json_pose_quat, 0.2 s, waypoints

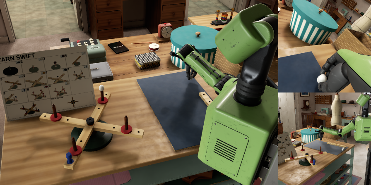R 506 -598 49, 0 1 -100, -3 -100 -1, 15, tips 15 32 124, 24 64 125, 6 61 125, -10 42 57. Base. Camera -97 629 947, 49 -63 -60, -78 -62 1
{"arm": {"position": [0.506, -0.598, 0.049], "rotation": [0.004, -1.000, 0.014, 0.001], "gripper": 0.015, "thumb": [0.015, 0.032, 0.124], "index": [0.024, 0.064, 0.125], "middle": [0.006, 0.061, 0.125], "ring": [-0.010, 0.042, 0.057]}, "base": [0.000, 0.000, 0.000]}

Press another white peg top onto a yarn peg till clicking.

{"arm": {"position": [0.532, -0.565, 0.059], "rotation": [0.017, -0.998, -0.055, 0.007], "gripper": 0.002, "thumb": [0.016, 0.044, 0.121], "index": [0.022, 0.058, 0.123], "middle": [0.006, 0.056, 0.123], "ring": [-0.010, 0.041, 0.058]}}
